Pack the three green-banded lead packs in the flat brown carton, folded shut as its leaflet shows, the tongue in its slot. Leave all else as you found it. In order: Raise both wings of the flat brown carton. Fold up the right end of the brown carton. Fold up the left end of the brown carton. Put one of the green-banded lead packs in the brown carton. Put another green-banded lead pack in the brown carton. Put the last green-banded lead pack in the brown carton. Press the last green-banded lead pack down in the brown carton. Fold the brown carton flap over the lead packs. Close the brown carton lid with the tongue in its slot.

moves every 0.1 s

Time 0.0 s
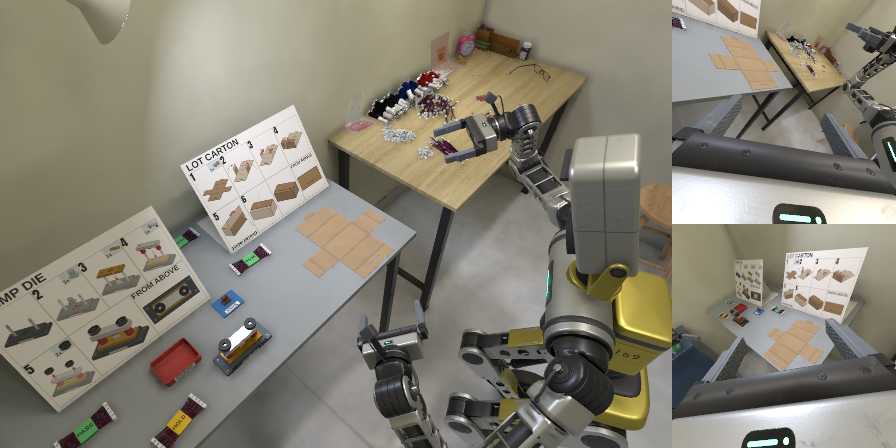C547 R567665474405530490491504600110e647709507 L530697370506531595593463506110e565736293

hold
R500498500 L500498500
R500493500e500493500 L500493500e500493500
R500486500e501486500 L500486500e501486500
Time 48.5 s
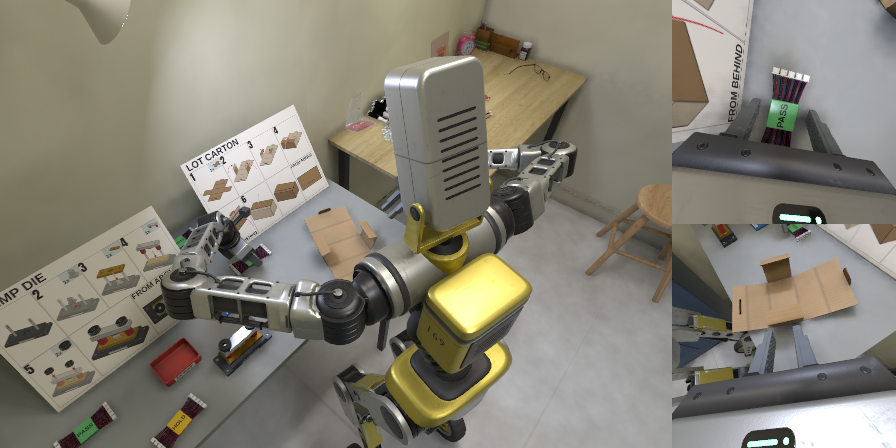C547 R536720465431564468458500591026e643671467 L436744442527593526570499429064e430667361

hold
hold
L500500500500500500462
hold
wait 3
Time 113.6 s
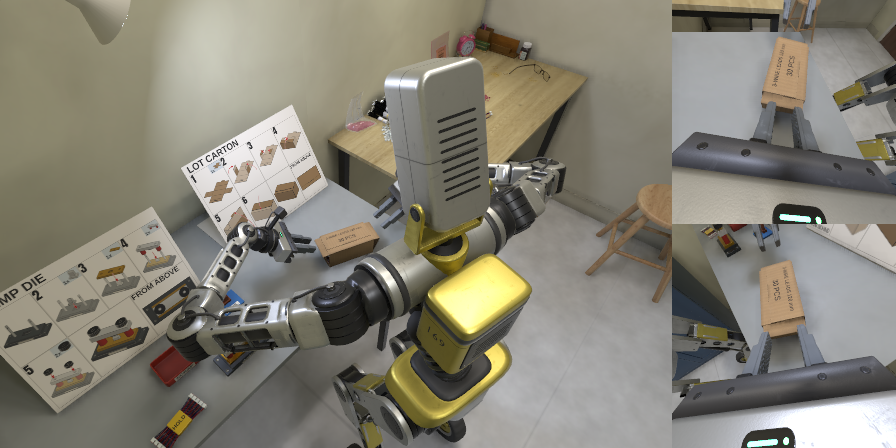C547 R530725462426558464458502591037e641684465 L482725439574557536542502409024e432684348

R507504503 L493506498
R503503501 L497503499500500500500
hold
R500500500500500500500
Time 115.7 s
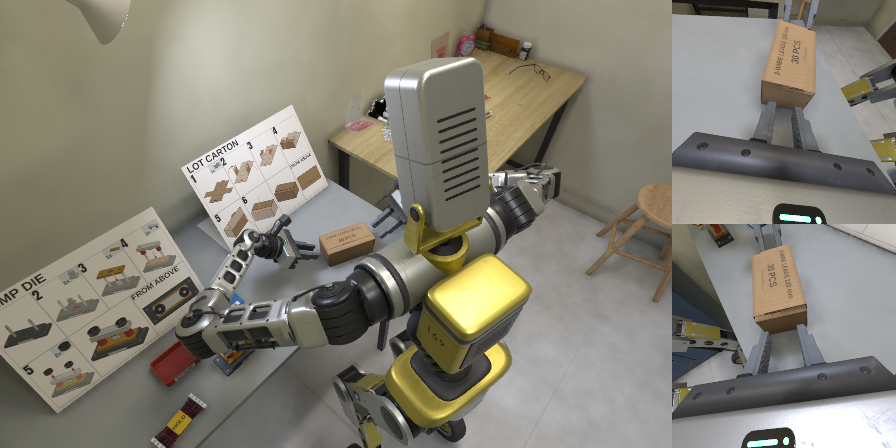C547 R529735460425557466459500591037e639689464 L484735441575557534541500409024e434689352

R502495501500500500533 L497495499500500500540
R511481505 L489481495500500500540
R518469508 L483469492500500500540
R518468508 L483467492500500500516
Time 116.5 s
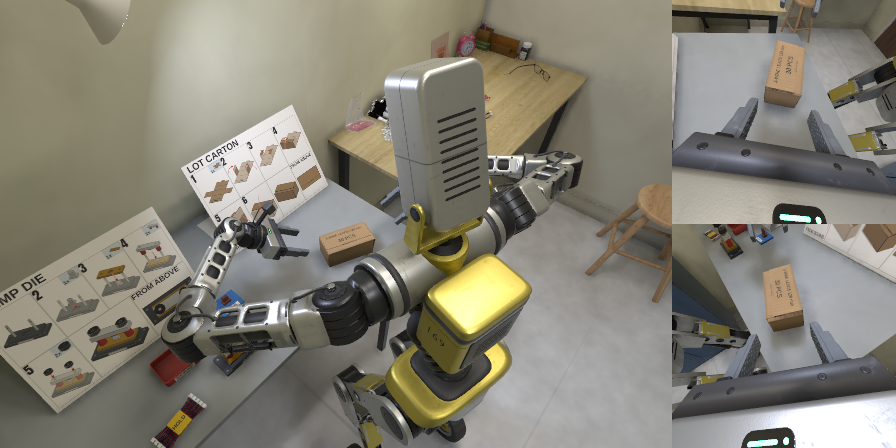C547 R538719464426558466459500591070e647676462 L476719437575557534541500409070e431681346

hold
hold
hold
hold
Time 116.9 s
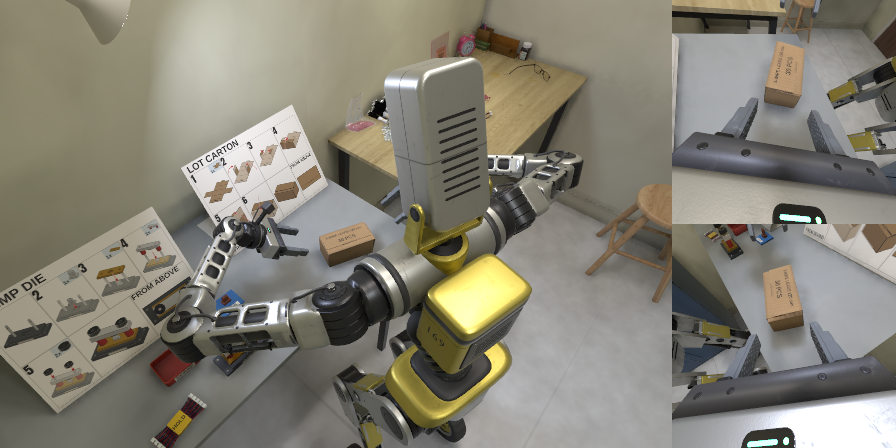C547 R538719464425557466459500591070e647676462 L476719436575557534541500409070e431680346

hold
hold
hold
hold
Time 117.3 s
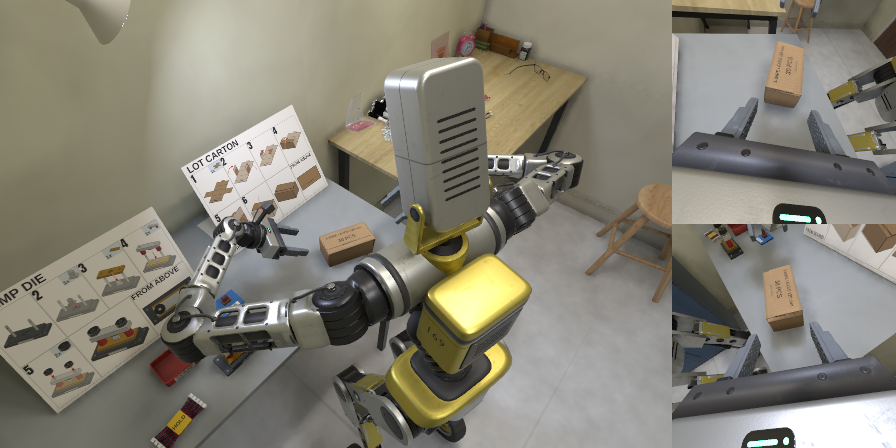C547 R538719464425557466459500591070e647676462 L476719436575557534541500409070e431681346

done
